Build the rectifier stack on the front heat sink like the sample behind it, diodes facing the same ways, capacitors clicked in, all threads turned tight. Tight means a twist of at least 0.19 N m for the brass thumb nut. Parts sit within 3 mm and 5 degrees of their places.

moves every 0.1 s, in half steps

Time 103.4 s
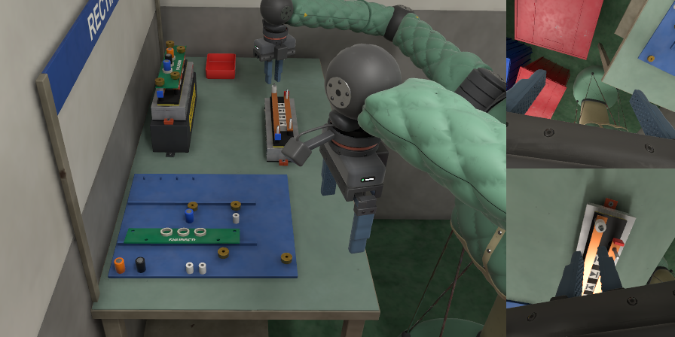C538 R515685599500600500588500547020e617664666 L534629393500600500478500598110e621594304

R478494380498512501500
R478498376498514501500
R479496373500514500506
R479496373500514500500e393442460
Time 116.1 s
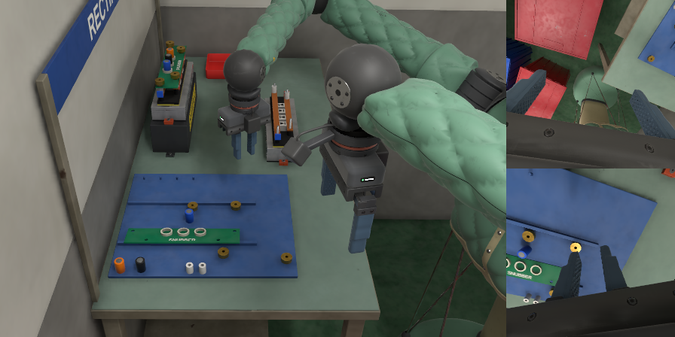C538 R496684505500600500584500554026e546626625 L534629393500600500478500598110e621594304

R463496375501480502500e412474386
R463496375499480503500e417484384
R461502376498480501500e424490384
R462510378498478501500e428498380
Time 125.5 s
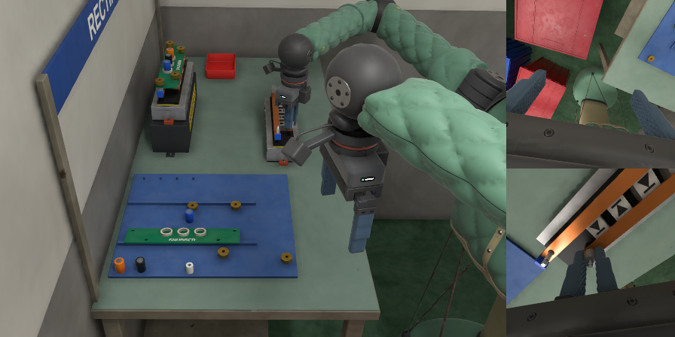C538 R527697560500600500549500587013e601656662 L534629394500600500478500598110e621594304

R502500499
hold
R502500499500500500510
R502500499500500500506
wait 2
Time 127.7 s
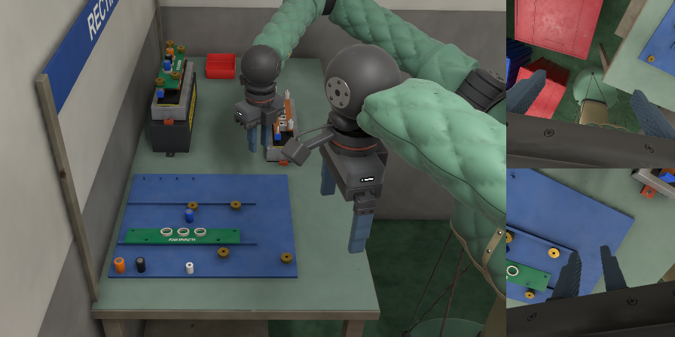C538 R506685517500600501578499562026e554630633 L534629394500600500478500598110e621594304

R445496384498528501500
R445496384499528503500
R447496388501526502500e417474388
R447496388500528500500e424472385
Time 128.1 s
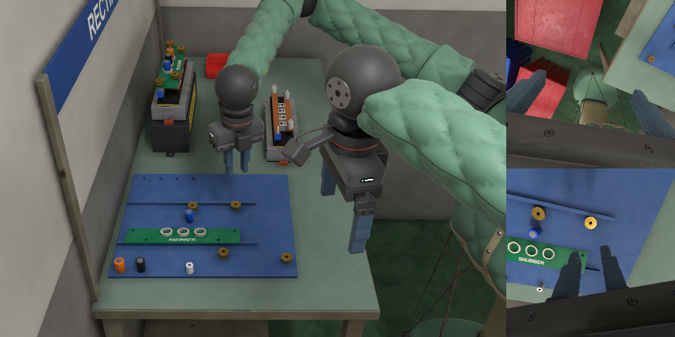C538 R492685489500600501590499543026e536624611 L534629393500600500478500598110e621594304

R447500388498528501500e430482383
R447510388499528503500e434496382
R447522390499526503500e440502382
R445544390499528503500e441516379
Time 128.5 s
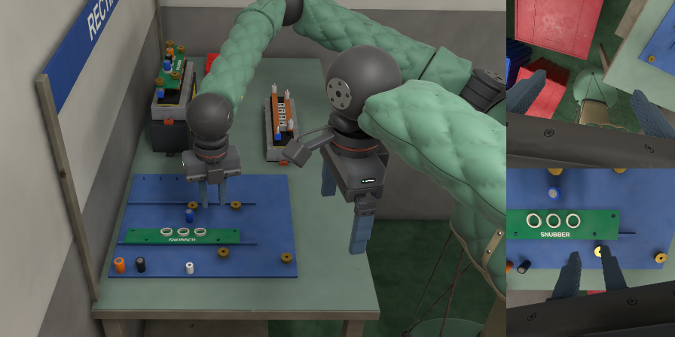C538 R480688465500600501597500523026e523620587 L534629393500600500478500598110e621594304

R447562394498528501500e446526379
R455568410498524501500e454532391
R465560432501518502500e465538415
R478540459499512503500e476534443
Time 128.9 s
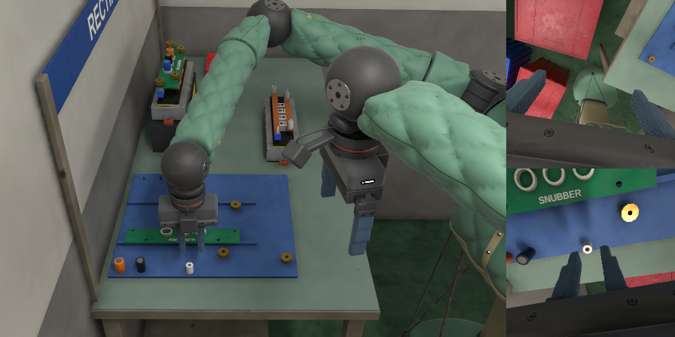C538 R472701448500600501600499508026e514625565 L534629393500600500478500598110e621594304

R489520483498506501500
R497504497
hold
hold
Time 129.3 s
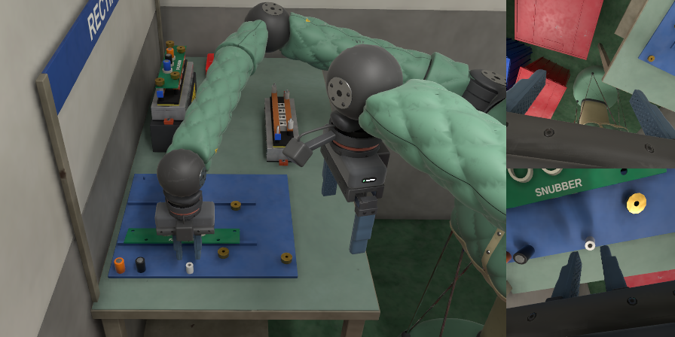C538 R470704445500600500600500505026e512626562 L534629393500600500478500598110e621594304

hold
hold
hold
R502498506
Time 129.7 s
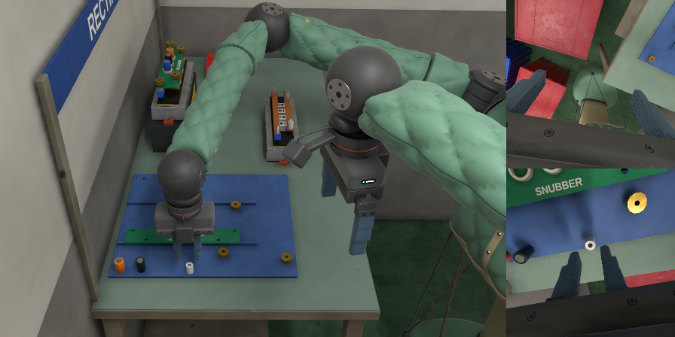C538 R470704445500600500600500506026e512626562 L534629393500600500478500598110e621594304

hold
R502498506
hold
hold
R501500502
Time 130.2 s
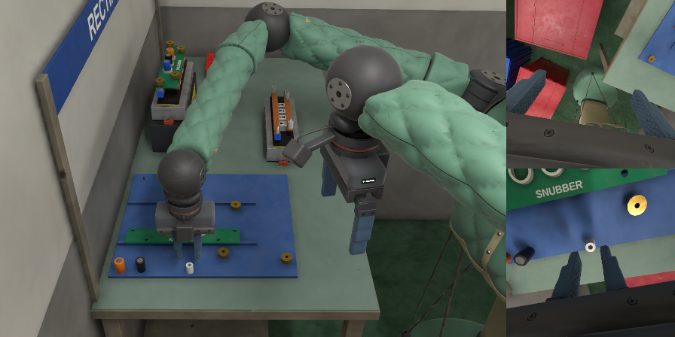C538 R470704446500600500600500505026e512627563 L534629393500600500478500598110e621594304

R501506502498502501500
R501518502
R501530502
R503536501
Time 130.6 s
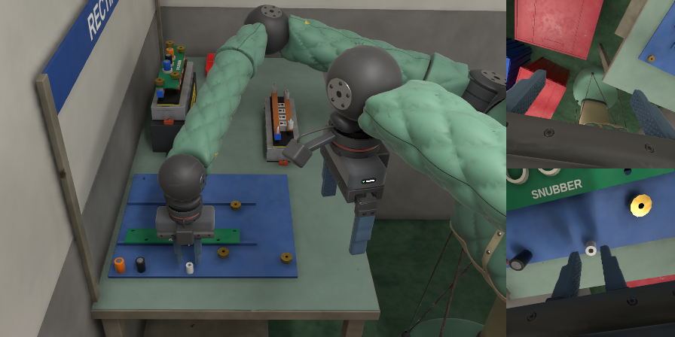C538 R470708445500600500600500505026e512629563 L534629393500600500478500598110e621594304

R503534501
R501522502501500502500
R501510502
R503502501
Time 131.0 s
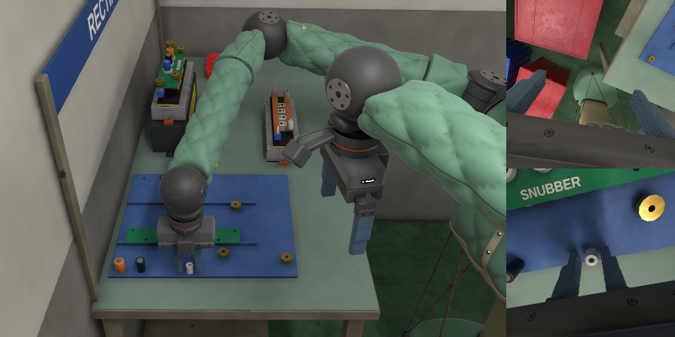C538 R470714445499600500600501505026e511631562 L534629393500600500478500598110e621594304

hold
hold
R501496504500500500474
hold
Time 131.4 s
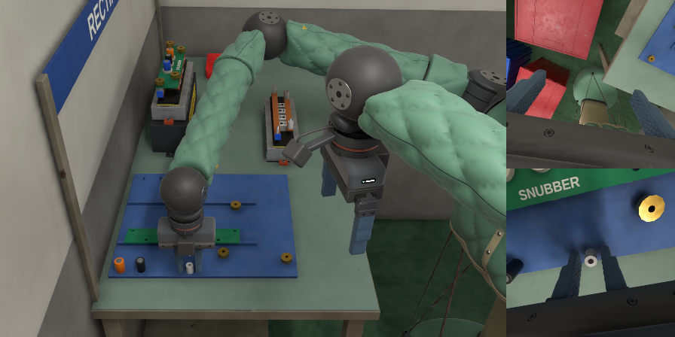C538 R470714445499600500600501505026e511632562 L534629393500600500478500598110e621594304

hold
hold
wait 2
R505488507
R508476516
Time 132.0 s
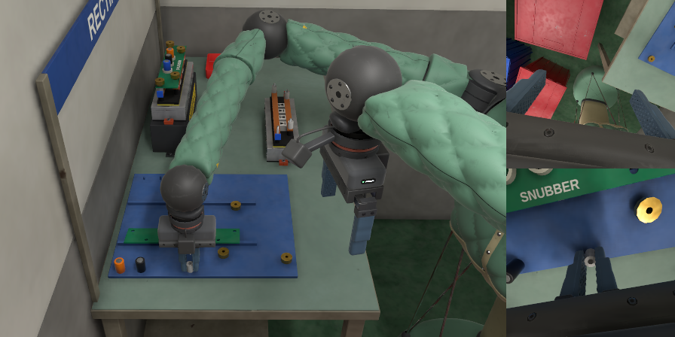C538 R471713446499600500600501505013e511631563 L534629393500600500478500598110e621594304

R519450540e512480532
R532428567e524466557
R542412593
R550410609499502498500
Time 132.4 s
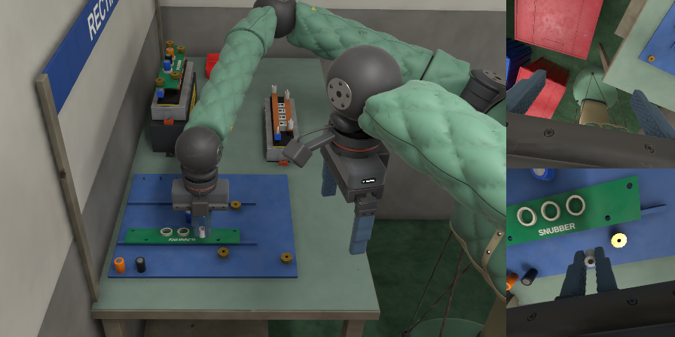C538 R476700458499600500600501505013e517624577 L534629393500600500478500598110e621594304

R553412617
R554420621e558484608
R556446618e561494603
R557468622e566506606
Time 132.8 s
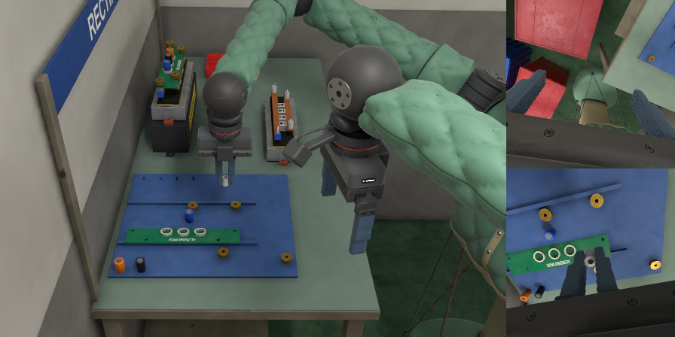C538 R489684486499600499600501504013e531619602 L534629393500600500478500598110e621594304

R556490620e567520603
R554496621501502497500
R554498619
R556498620
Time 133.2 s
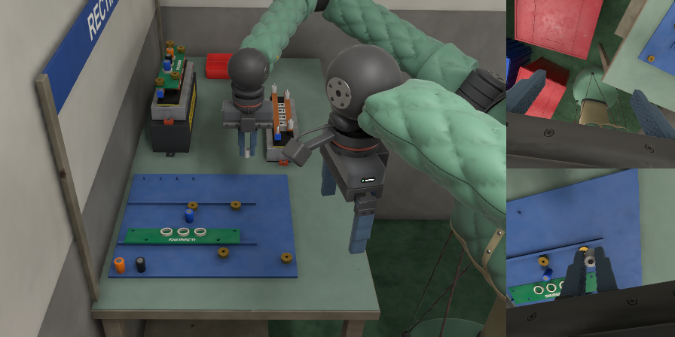C538 R500683511500600499600500503013e548625625 L534629393500600500478500598110e621594304

R556498618e587538589
R556498618
R555498616502502499500
R553500612
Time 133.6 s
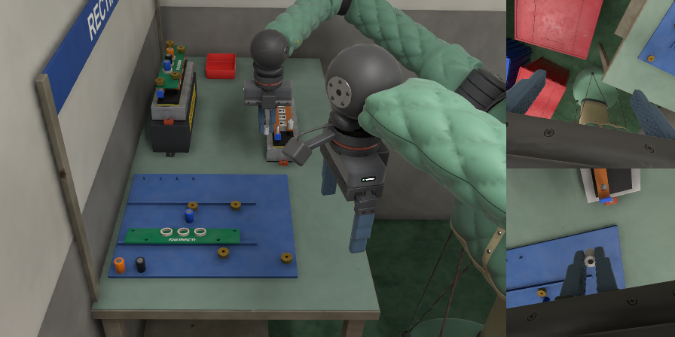C538 R510684533500600499600500502013e569635645 L534628394500600500478500598110e621594304

R546504598
R538510578
R525514548
R513514523
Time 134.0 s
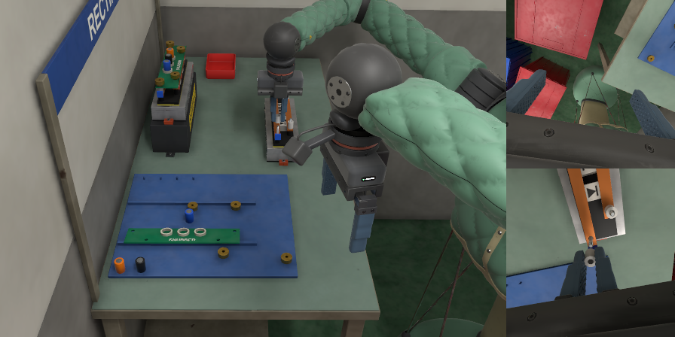C538 R519686551500600500600500502013e585646656 L534628394500600500478500598110e621594304

R505510507
R503502501
hold
hold
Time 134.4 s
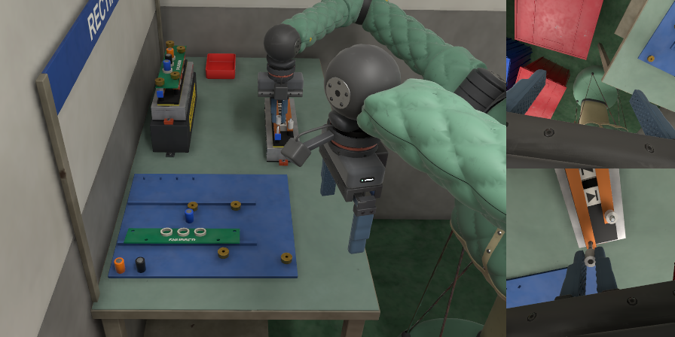C538 R519688551500600500600500502013e587647656 L534629393500600500478500598110e621594304

hold
hold
R502496495
R502496493
R502496495
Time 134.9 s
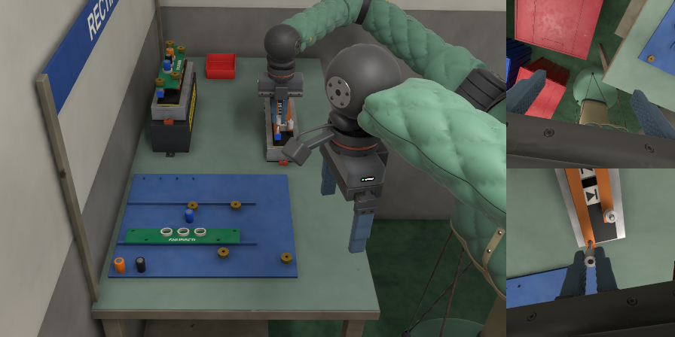C538 R519687551500600500600500502013e586647656 L534629394500600500478500598110e621594304

hold
hold
R503498501
R501500502
R501504502
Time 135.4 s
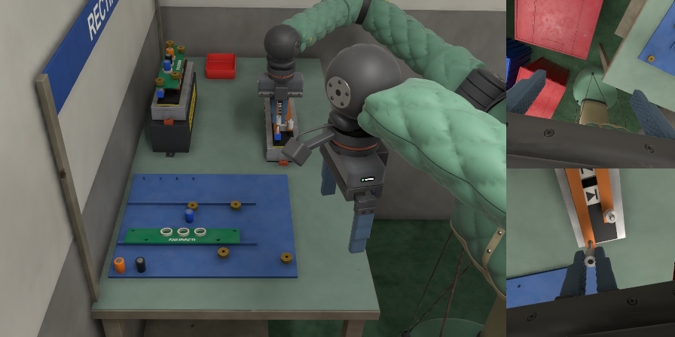C538 R519688551500600500600500502013e587647656 L534629394500600500478500598110e621594304

R503508501
R504510500
R504510499
R502508499
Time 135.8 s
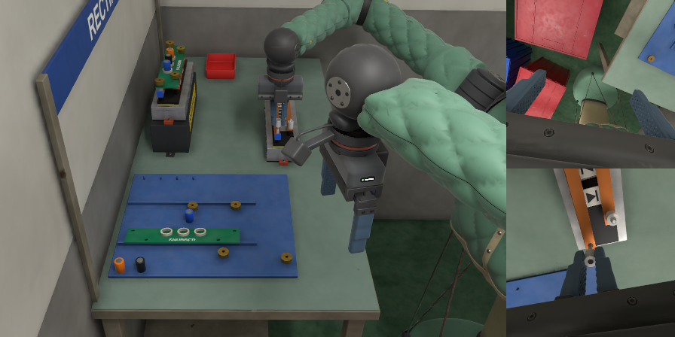C538 R519690551500600500600500502013e587648656 L534629393500600500478500598110e621594304

R502506499
R502502499
hold
hold
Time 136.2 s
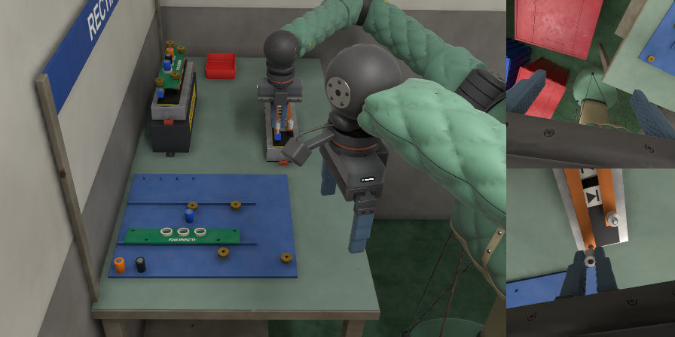C538 R519691551500600500600500502013e587648656 L534629393500600500478500598110e621594304

hold
R502500499
R502506499
R502516499
R504524499
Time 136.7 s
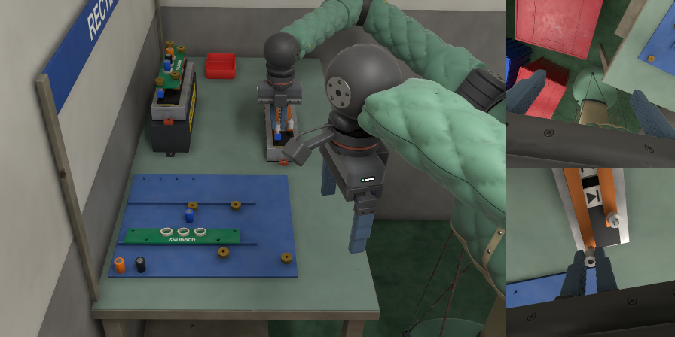C538 R519693551500600500600500502013e587648657 L534629393500600500478500598110e621594304

R504520499e495494498
R502512499
hold
hold
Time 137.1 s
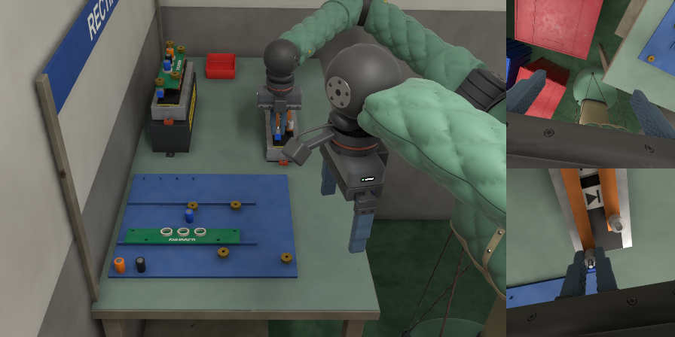C538 R519697551500600500600500502013e587648657 L534629393500600500478500598110e621594304

hold
R502498499501500502510
R502498499501500502506
hold
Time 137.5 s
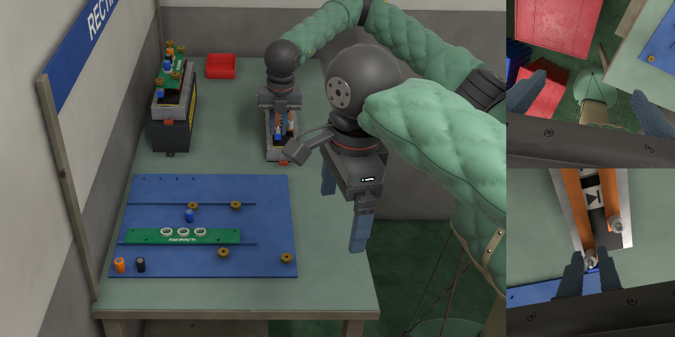C538 R519697551500600500600500502019e588648657 L534629393500600500478500598110e621594304

hold
R504494499
R504486499
R501476497
R498456494500504500500
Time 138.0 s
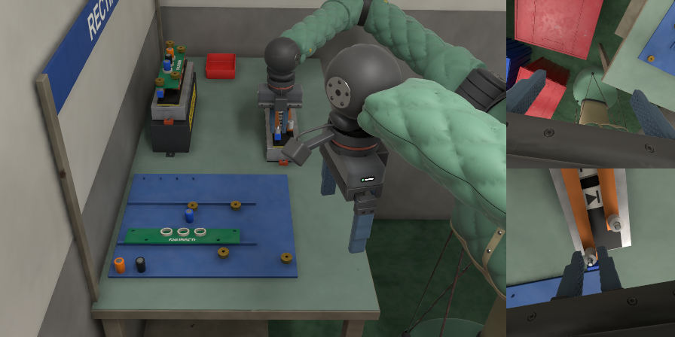C538 R519695551500600500600500502019e587648657 L534629393500600500478500598110e621594304

R493440488500508500500
R482446468497518499500
R465464447497532499500
R447480424496544500500
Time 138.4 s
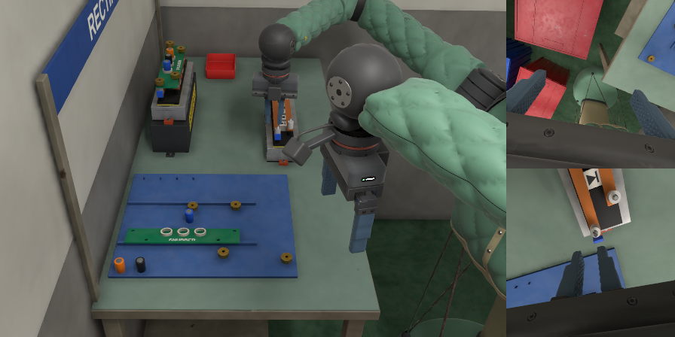C538 R515686547500600499600500492019e580642652 L534628393500600500478500598110e621594304

R435492407496550500540e402442434
R430496400496554500540e398442423
R429496397496556500540e400448418
R431496398495554498521e405456412
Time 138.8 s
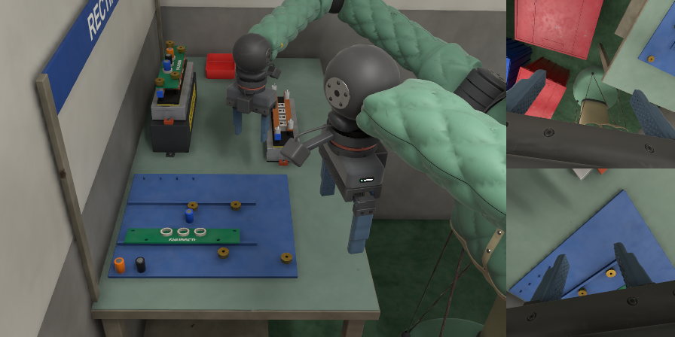C538 R499684525500600496587498451067e560631638 L534629393500600500478500598110e621594304

R428496395495556498500
R426496396495556498500
R426500396495556498500
R429510397495556498500e421478400
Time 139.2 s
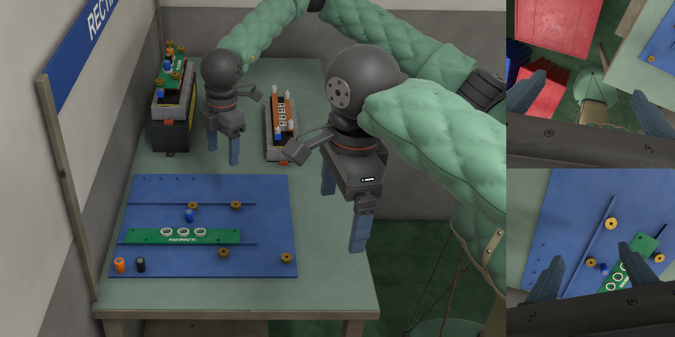C538 R483685503501600492560493420070e542623619 L534629393500600500478500598110e621594304

R429524399495554498500e425488398
R427544399495556498500e425500394
R431562404494554496500e431514398
R441566418494548496500
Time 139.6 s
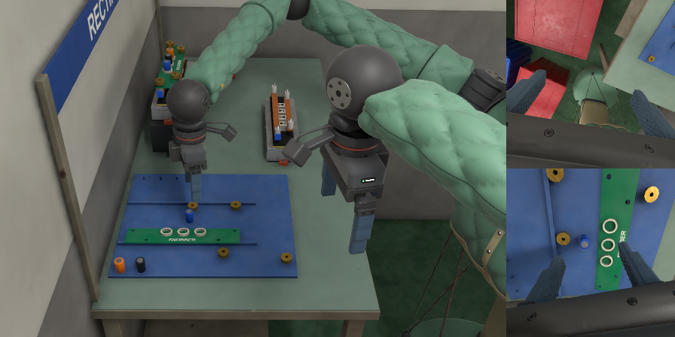C538 R468694481501599489523489403070e528622598 L534629393500600500478500598110e621594304

R452560437497538497500
R470542460497526499500
R487522482498514501500
R497506497498506501500
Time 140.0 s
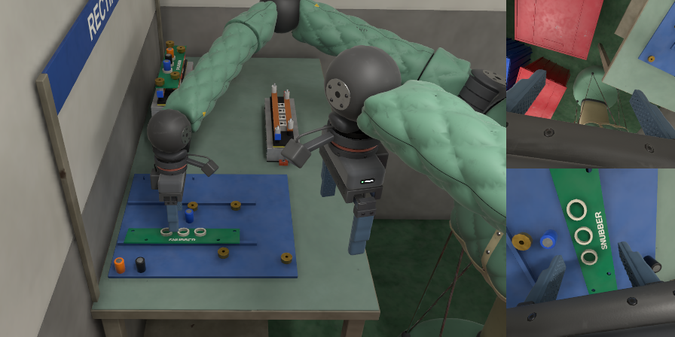C538 R460703472501599487503487401070e521625588 L534629393500600500478500598110e621594304

hold
hold
hold
hold
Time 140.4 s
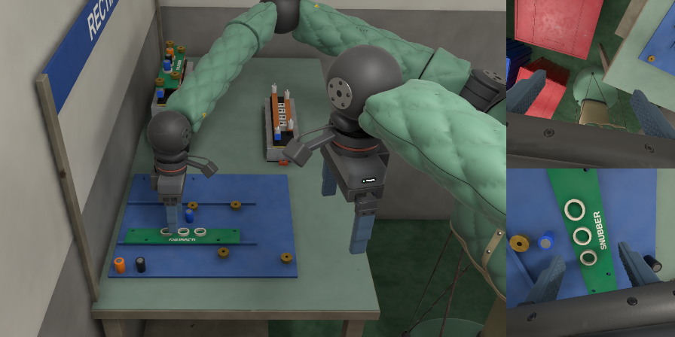C538 R460704471500599487502487401070e521625587 L534629393500600500478500598110e621594304

hold
hold
R501496504
hold
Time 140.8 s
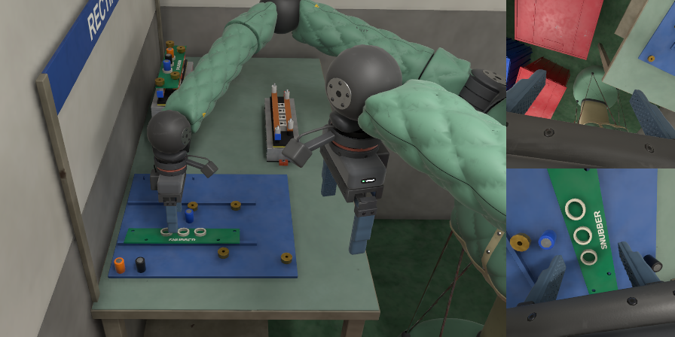C538 R460704471500599487502487401070e521625588 L534629393500600500478500598110e621594304

R501498504
hold
R503498501
hold
R504500499
R504506499
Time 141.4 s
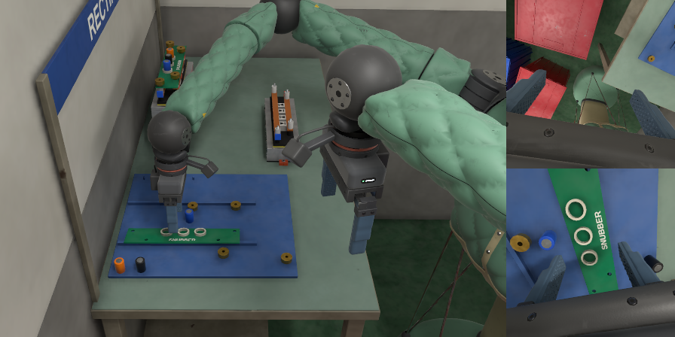C538 R460704471500599487502487401070e521625588 L534629393500600500478500598110e621594304

R503516497
R501526497
R500534496
R503532497
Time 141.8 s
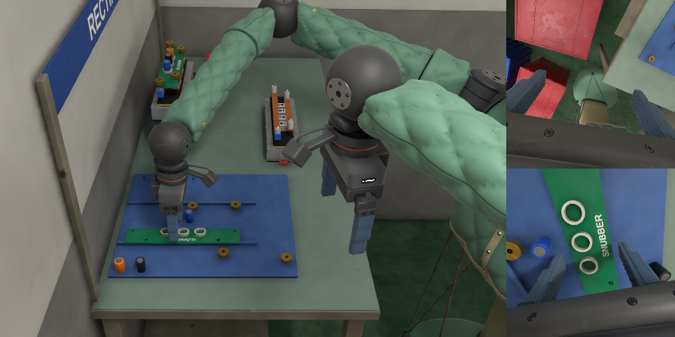C538 R460711470500599487502487401070e520628587 L534629393500600500478500598110e621594304

R503528497
R502516499
R502508499
hold
hold
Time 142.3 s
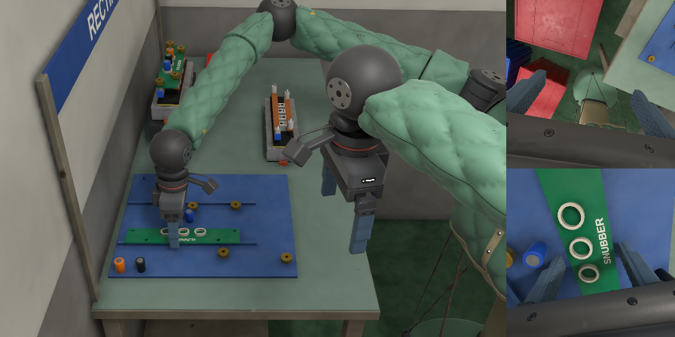C538 R460714470500599487502487401070e519630586 L534629393500600500478500598110e621594304

R503500501500500500460
R503500501500500500460
R503500501498500501460
R501498502498500501490
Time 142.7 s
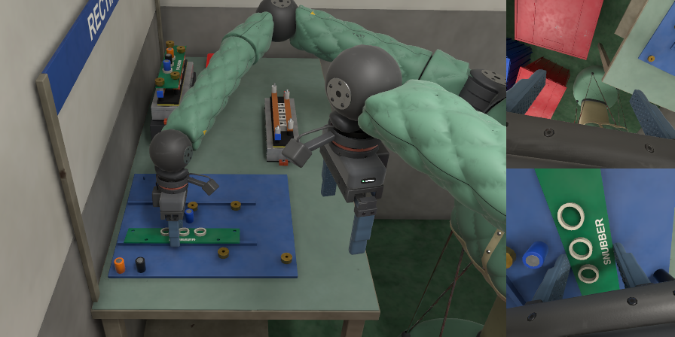C538 R460714470500599487502487401057e519630586 L534629393500600500478500598110e621594304

R501498502500500500490
R501498502500500500490e492504486
R502498499e492504486
Re494506489
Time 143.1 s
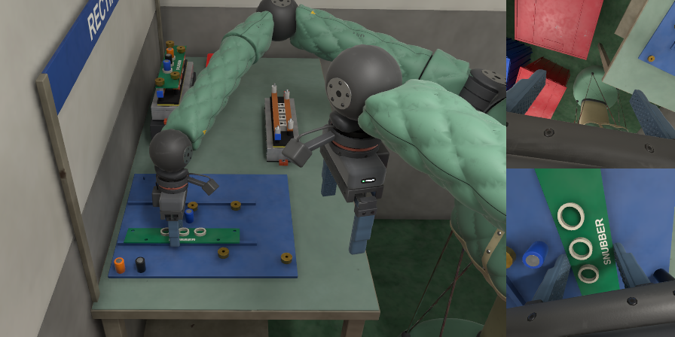C538 R460714470500599487502487401057e519629586 L534629393500600500478500598110e621594304

hold
hold
hold
R501490502
R501480504
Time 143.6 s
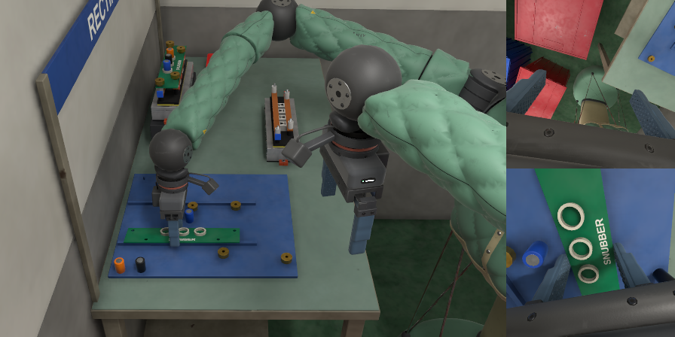C538 R460713470500599487502487401057e519629586 L534629393500600500478500598110e621594304

R504454505500498500500
R509430512500494500500
R521412533501484502500
R534410556501476504500e532468545
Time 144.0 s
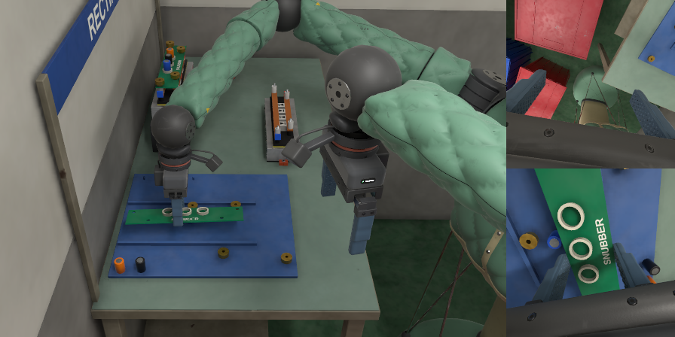C538 R463699475500599487510487401057e523625590 L534629393500600500478500598110e621594304

R548414580502466506500e545474566
R558422596505460507500
R561446605505458507500
R564470611504456505500
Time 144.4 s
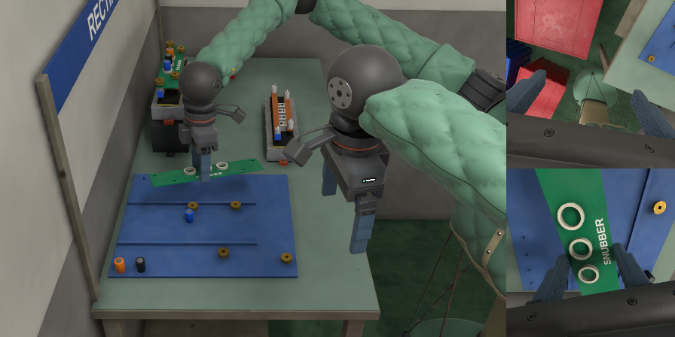C538 R473686492498599489535491407057e535621609 L534628393500600500478500598110e621594304

R563490609506456504500e561524588
R563496609506456504500e567524586
R565498608506456504500
R567498609506456504500
